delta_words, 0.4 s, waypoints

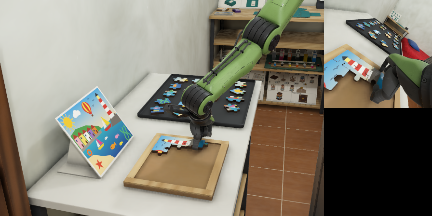R 96 603 1072, -2 100 -2, 29 2 96, 27, tips 17 18 107, 16 76 108, 6 45 63, -10 42 56. Base. Camera 623, -1 40 91, 100 3 0

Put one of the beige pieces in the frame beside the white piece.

R right 0 tipaway 1 close 1t501499500i500501500m500500500r500500500 B500500500
